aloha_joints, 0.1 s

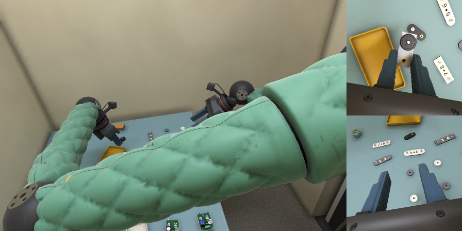R joints 24 -4 -52 97 40 -62 156, 601 394 184, 13 82 -55, 99 -16 -1, 42. L joints 7 71 -18 87 88 -68 122, 656 710 118, 18 -27 -95, -83 -56 1, 21. Torso joints 858. Camera -134 554 778, 80 -9 -59, -18 -98 -9
[0.118, 1.239, -0.312, 1.513, 1.527, -1.190, 2.132, 0.19, 0.418, -0.079, -0.902, 1.686, 0.699, -1.079, 2.717, 0.39, 0.858]

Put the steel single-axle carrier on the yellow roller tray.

[0.098, 1.229, -0.296, 1.448, 1.514, -1.131, 2.225, 0.00, 0.410, -0.076, -0.898, 1.697, 0.695, -1.087, 2.716, 0.39, 0.858]
